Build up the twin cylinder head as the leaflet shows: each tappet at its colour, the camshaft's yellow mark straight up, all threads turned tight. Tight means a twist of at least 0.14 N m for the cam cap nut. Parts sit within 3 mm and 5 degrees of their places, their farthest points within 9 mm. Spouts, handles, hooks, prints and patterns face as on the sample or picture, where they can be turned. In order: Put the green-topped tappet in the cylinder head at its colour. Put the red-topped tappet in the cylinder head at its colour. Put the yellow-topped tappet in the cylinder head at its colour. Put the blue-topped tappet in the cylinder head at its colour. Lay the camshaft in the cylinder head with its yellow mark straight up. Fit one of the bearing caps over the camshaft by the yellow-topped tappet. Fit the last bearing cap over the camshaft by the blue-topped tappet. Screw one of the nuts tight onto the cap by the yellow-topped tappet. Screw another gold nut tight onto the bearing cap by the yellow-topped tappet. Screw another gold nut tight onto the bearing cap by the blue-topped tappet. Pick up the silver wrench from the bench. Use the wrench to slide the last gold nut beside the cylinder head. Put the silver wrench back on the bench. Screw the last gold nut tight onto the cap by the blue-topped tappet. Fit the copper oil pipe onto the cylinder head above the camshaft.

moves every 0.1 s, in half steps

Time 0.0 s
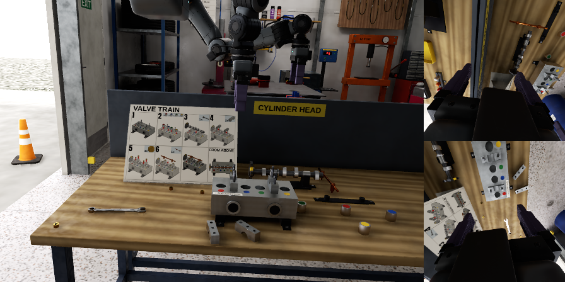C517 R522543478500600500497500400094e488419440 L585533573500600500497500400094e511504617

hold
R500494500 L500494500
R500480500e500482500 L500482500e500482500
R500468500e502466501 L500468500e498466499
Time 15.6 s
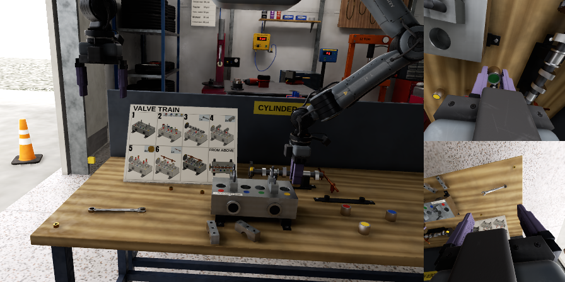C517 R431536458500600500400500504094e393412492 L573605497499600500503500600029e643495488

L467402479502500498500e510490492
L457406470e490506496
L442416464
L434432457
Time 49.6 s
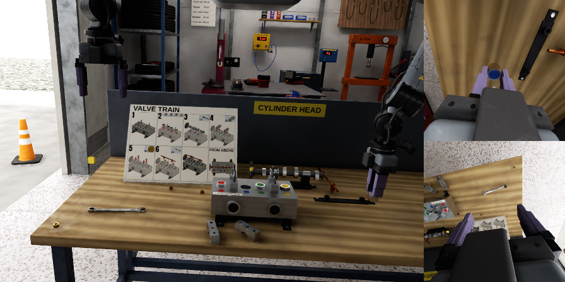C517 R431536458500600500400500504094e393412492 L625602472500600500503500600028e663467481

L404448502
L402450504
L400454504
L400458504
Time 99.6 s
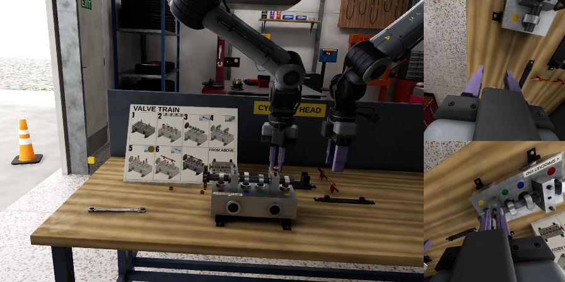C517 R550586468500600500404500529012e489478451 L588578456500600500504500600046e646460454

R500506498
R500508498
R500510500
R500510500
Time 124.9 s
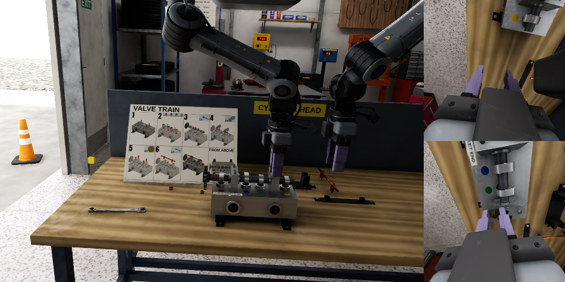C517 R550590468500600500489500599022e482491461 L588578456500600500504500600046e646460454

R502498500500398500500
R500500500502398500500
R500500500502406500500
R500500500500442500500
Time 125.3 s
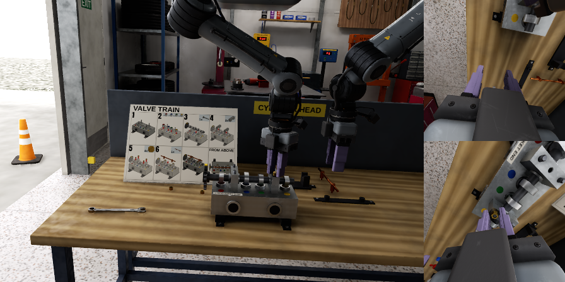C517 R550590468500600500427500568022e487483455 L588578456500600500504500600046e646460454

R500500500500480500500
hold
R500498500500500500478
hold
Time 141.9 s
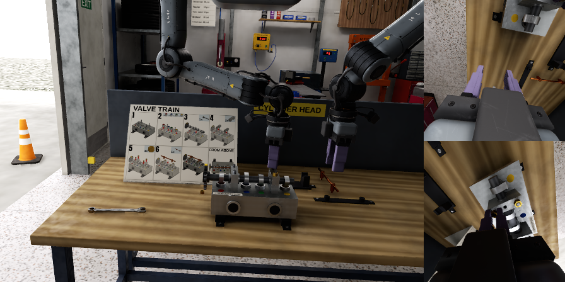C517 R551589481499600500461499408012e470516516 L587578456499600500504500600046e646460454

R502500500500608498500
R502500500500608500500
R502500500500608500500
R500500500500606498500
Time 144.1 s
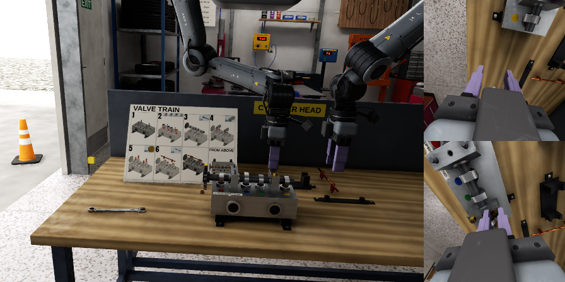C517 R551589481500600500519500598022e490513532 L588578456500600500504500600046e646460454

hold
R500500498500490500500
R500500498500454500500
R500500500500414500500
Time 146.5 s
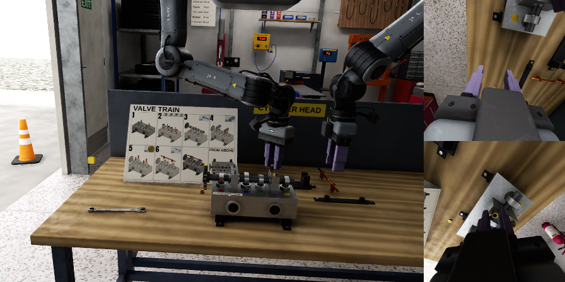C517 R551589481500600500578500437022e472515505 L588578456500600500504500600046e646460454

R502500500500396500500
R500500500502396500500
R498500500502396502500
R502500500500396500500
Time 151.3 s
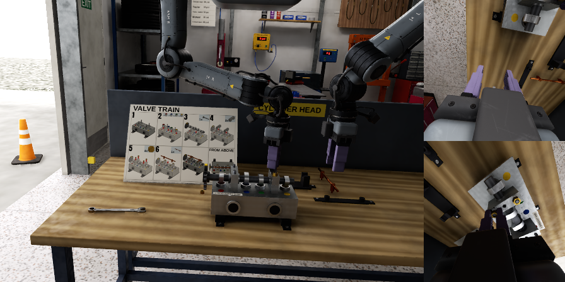C517 R551589481500600500457500410012e470516517 L588578456500600500504500600046e646460454

R500500500500602500500
R500500500500602500500
R500500500500602500500
R500500500500602500500
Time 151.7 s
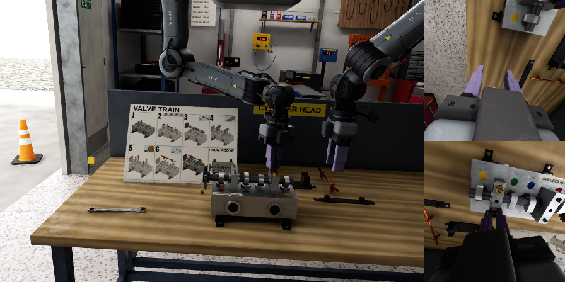C517 R551589481500600500406500467012e472516521 L588578456500600500504500600046e646460454

R500500500500602500500
R500500500500602500500
R500500500500602500500
R500500500500594500500
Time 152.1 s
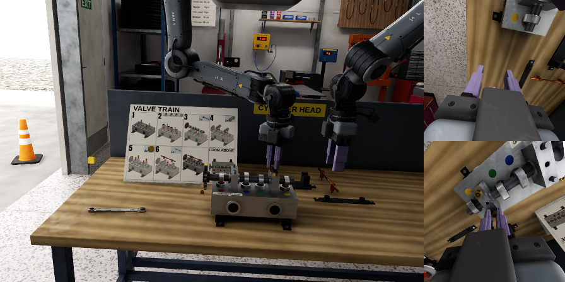C517 R551589481500600500414500551012e476516524 L588578456500600500504500600046e646460454

R500500500500558500500
hold
hold
R498500500500500500510
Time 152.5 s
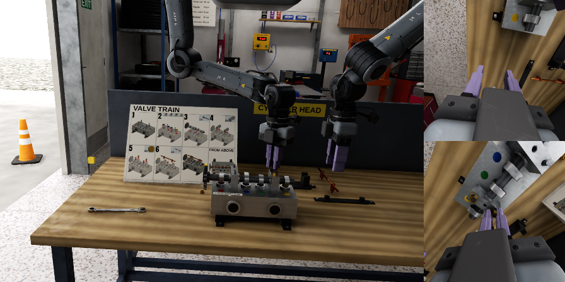C517 R551589481500600500424500565012e478515525 L588578456500600500504500600046e646460454

hold
hold
hold
hold
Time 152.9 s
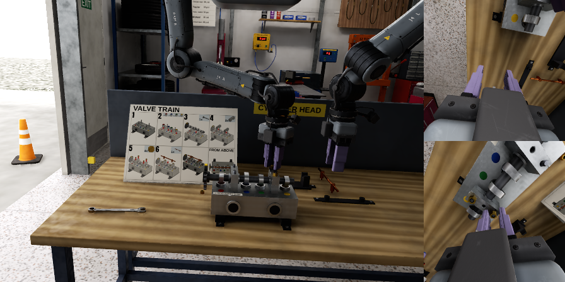C517 R551590481500600501424500565022e477515525 L587578456499600500504500600046e646460454

hold
R502498498498492500500
R502498498498456500500
R500500500500418500500
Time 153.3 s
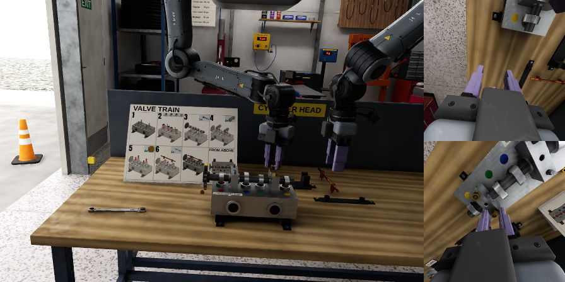C517 R551589481500600500411500546022e476516524 L588578456500600500504500600046e646460454

R500500500500400500500
R502500500500398500500
R500500500502398500500
R500500500502398500500
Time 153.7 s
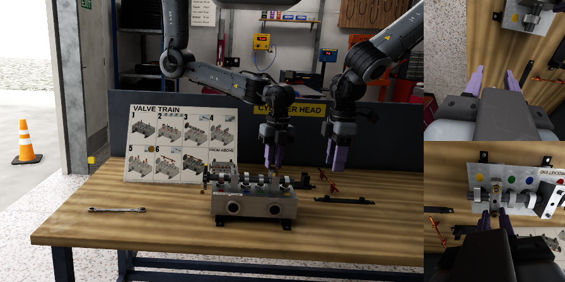C517 R551589481500600500405500469022e472516521 L588578456500600500504500600046e646460454

R500500500500400500500
R500500500500400500500
R500500500500398500500
R500500500502398500500
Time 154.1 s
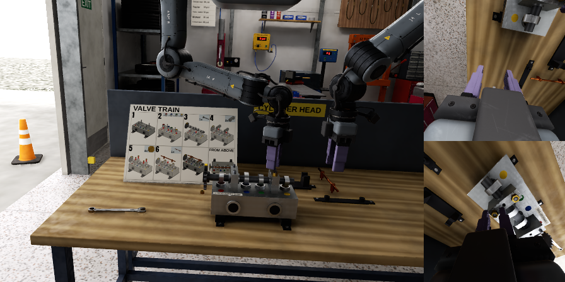C517 R551589481499600499454499411022e470516517 L588578456500600500504500600046e646460454

R500500500502400500500
R502500500500400500500
R502500500500398500500
R500500500502398500500
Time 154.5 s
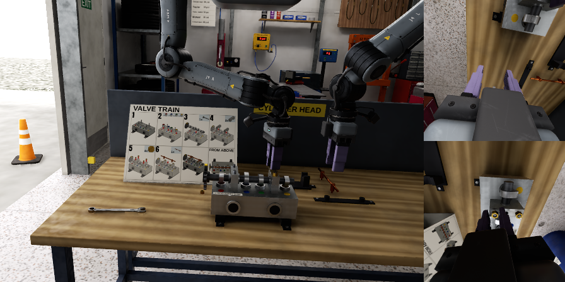C517 R551589481500600499521499402022e471516512 L588578456500600500504500600046e646460454

R500500500502400500500
R500500500500400500500
R500500500500398500500
R500500500502398500500
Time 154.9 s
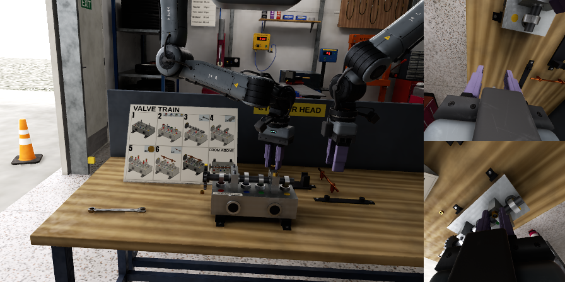C517 R551590481500600500589500455022e472514504 L588578456500600500504500600046e646460454

R500500500502400500500
R502500500500400500500
R500500500500400500500
R500500500500400500500
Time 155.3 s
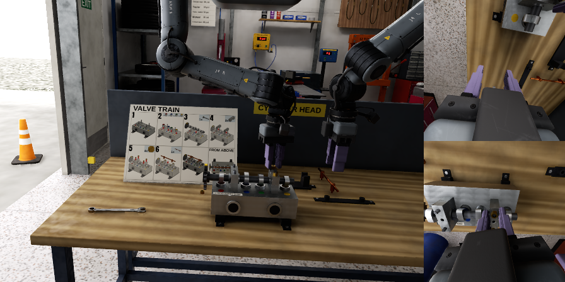C517 R551589481500600499595500530022e474511491 L588578456500600500504500600046e646460454

R500500500502398500500
R500498500502398502500
R500498500500400500500
R500500500500400500500
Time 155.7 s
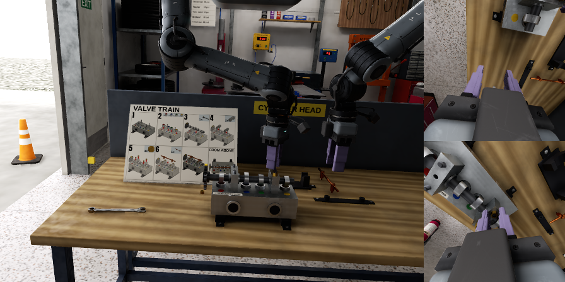C517 R551589481500600500546500589022e477504477 L588578456500600500504500600046e646460454

R500500500500398500500e516470457
R502500500502398500500
R500500500502400500500
R500500500500400500500
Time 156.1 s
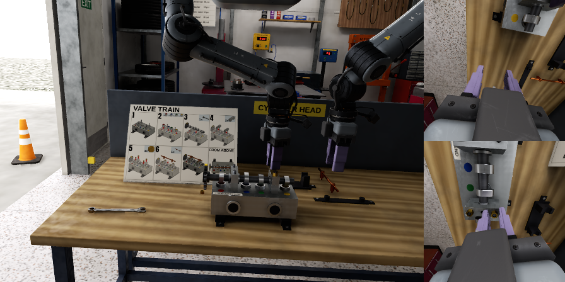C517 R551589481500600500470500595022e481497468 L588578456500600500504500600046e646460454

R500500500500398500500
R502498500502404500500e521470471
R500498500502442500500
R500500502500482500500
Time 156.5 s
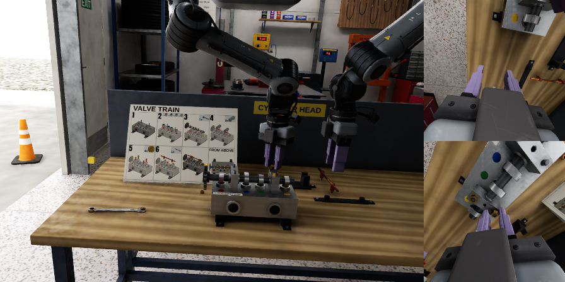C517 R551589481500600500424500565022e485491461 L588578456500600500504500600046e646460454

hold
R500500500500500500478
hold
hold
hold
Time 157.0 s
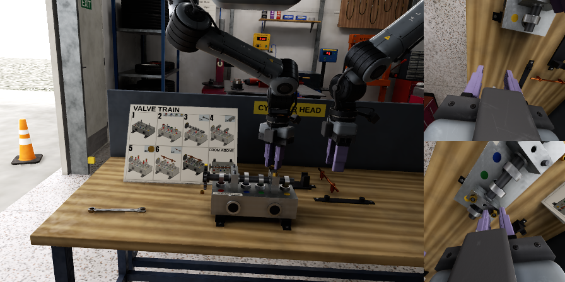C517 R551589481500600500424500565022e485491461 L588578456500600500504500600046e646460454

hold
hold
hold
hold
R500500500500508500500
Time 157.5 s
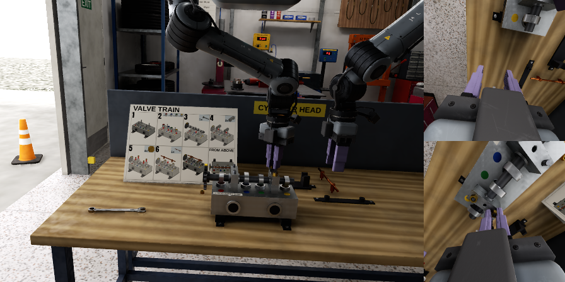C517 R551589481500600500424500565012e485491461 L588578456500600500504500600046e646460454

R500500500500544500500
R500500500500582500500
R500500500500598500500
R498500500500602500500
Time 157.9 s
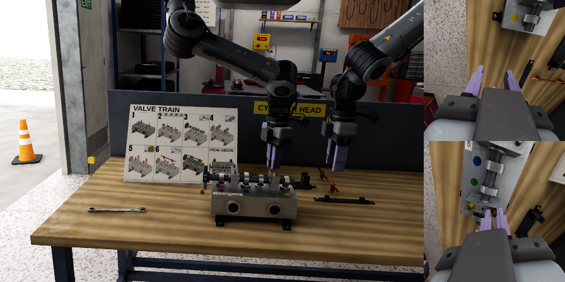C517 R551589481500600500467500594012e482496466 L588578456500600500504500600046e646460454

R498500500500602500500
R498500502500602500500e480536547
R498500502500602500500
R498500502500602500500
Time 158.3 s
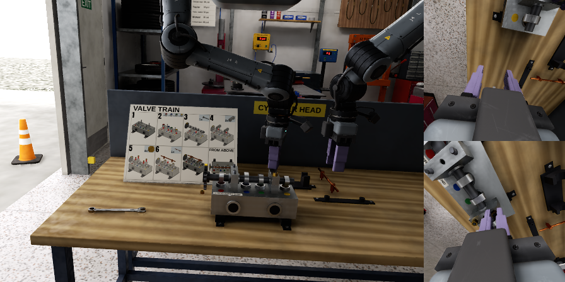C517 R551589481500600500543500590012e478503476 L588578456500600500504500600046e646460454

R498500502500602500500
R500500502500602500500e488530559
R500500502500602500500
R500500502502602500500
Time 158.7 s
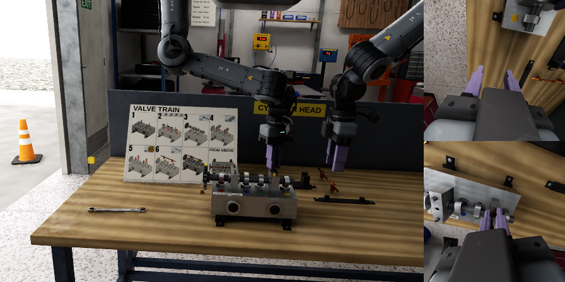C517 R551589481500600499594501533012e475509488 L588578456500600500504500600046e646460454

R500500502502602500500
R500500502500602500500
R500500502500602500500
R500500502500602500500
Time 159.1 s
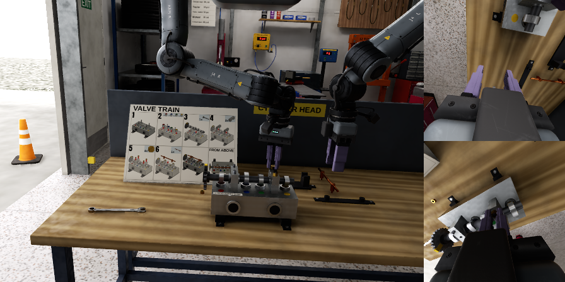C517 R551589481500600500590500457012e473514501 L588578456500600500504500600046e646460454

R500500502500602500500
R500502502500602500500
R502502502500602500500
R502502502500602500500
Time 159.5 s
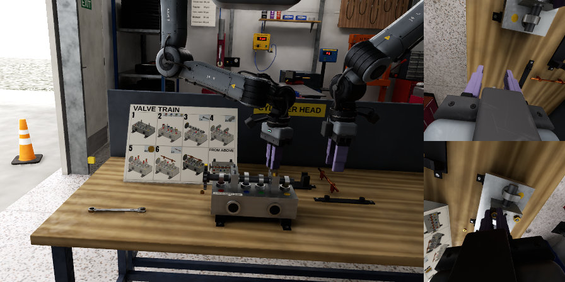C517 R551589481499600500533500406012e471515510 L588578456500600500504500600046e646460454

R502502502500602498500
R502502502500602498500
R502502500500602498500
R502500500500602498500
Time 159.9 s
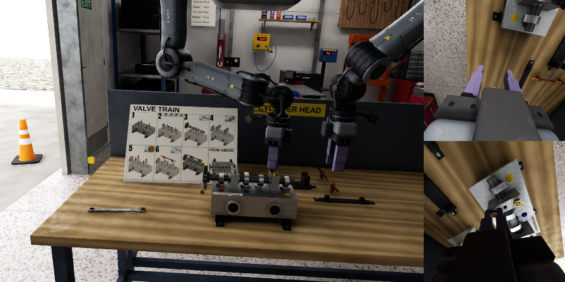C517 R551589481499600500457499410012e470516516 L588578456500600500504500600046e646460454

R502500500500602500500
R502500500500602500500
R502502500500602498500
R500502500500602498500
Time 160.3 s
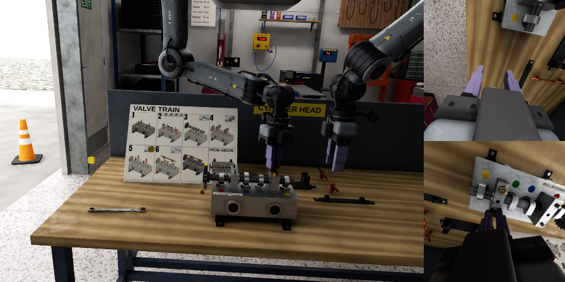C517 R551590481499600500406499467012e472516520 L588578456500600500504500600046e646460454

R500502500500602500500
R500502500500602500500
R500502500500602500500
R500500500500594500500
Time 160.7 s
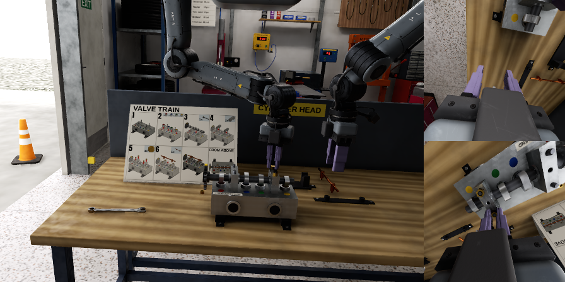C517 R551590481499600500410500544012e476516523 L588578456500600500504500600046e646460454

R498500500500558500500
hold
R498500500500502500500
hold
